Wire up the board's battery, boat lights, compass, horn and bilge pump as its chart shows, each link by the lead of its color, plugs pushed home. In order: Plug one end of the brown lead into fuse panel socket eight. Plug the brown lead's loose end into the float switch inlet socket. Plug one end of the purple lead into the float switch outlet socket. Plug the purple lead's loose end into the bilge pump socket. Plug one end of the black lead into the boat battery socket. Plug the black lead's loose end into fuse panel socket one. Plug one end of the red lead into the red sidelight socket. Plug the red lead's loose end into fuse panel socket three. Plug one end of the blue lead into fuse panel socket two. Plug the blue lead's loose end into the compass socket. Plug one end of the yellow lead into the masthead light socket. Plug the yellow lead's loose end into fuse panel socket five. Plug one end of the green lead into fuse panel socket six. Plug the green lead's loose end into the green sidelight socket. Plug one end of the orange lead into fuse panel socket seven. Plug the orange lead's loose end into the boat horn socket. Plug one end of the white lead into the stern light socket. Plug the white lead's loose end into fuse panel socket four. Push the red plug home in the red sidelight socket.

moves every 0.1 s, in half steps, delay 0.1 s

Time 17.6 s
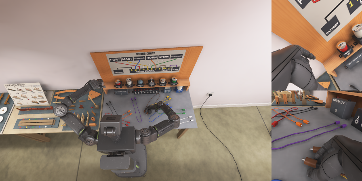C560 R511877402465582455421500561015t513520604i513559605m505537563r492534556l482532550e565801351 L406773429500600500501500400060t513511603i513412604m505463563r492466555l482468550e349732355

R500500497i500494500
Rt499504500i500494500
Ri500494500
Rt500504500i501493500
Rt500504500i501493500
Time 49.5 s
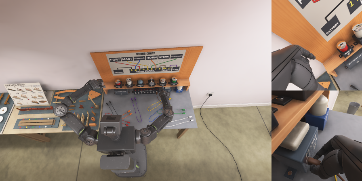C560 R566871460478581554597526500004t511529603i513554605m505538553r491536547l482535543e554804365 L406773430500600500501500400060t513511603i513412604m505463563r492466555l482468550e349732355

R510450444502490497500t500497500i500503499e562462446
R512436410505478493500t500496500m500500501r500500501l500500501e587448407
R506432384506458487500t501496501i500501500m500498503r500500503l500500502e598438376
R498436374509442484500m500498506r500499503l500499502e589432367
R492450389508442486500t501498501m500499506r500498505l501498504e566444382
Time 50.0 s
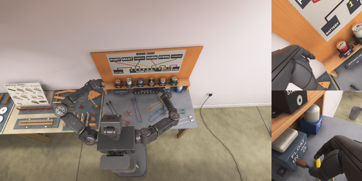C560 R568863449476581554597522510010t511525604i513557605m505537554r491536548l481535544e566797352 L406773430500600500501500400060t513511603i513412604m505463563r492466555l482468550e349732355

R490466417505454489500t501499500r500499504l500499503e542456412
R491480450502470494500t501499500m500500502r500500503l500500503
Rm500500502r500500502l500500502
Rr500500502l501500502
R499498494m500500502
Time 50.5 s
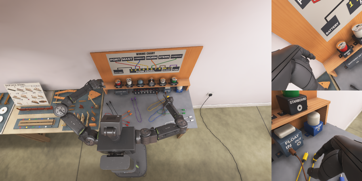C560 R567856434468581549592514537012t513522604i513557605m505536560r491534554l481533548e575788336 L406773429500600500501500400060t513511603i513412604m505463563r492466555l482468550e349732355

hold
Rm500501501
Rm500501501 B500501499
B496507493
B489519481
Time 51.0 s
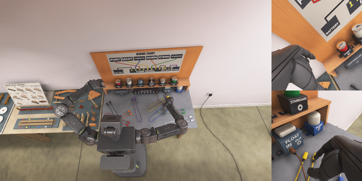C560 R567856433467581548591514538012t513522604i513557605m505536562r491534555l482533550e575788335 L406773430500600500501500400060t513511603i513412604m505463563r492466555l482468550e349732355

R493494495501500498500 B482532468
R491488491 B476543458
B473550453
B472552451
B474549453
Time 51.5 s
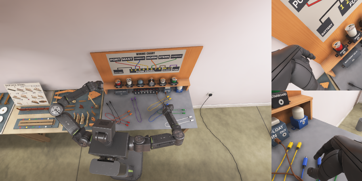C560 R564855409473581552595514527012t513522604i513557605m505537562r491534555l482533550e561788310 L404772424500600500489500401060t513511603i513412604m505463563r492466555l482468550e338732357

B477542459
B483531469
R503502500 B490517483
hold
hold
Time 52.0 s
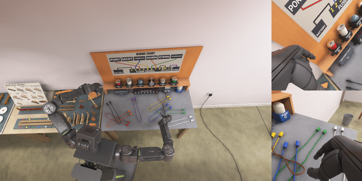C560 R558855383481581555598513515012t513522604i513557605m505537562r491534555l482533550e542788286 L400773419500600500476500403060t513511603i513412604m505463563r492466555l482468550e328732361

hold
hold
hold
hold
hold
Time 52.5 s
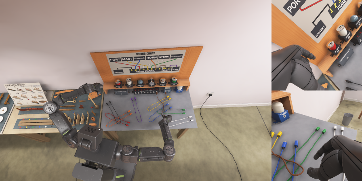C560 R559856383480581555598514515012t513522604i513557605m505537562r491534555l482533550e542788286 L402773419500600500476500403060t513511603i513412604m505463563r492466555l482468550e328732361

hold
hold
hold
hold
hold
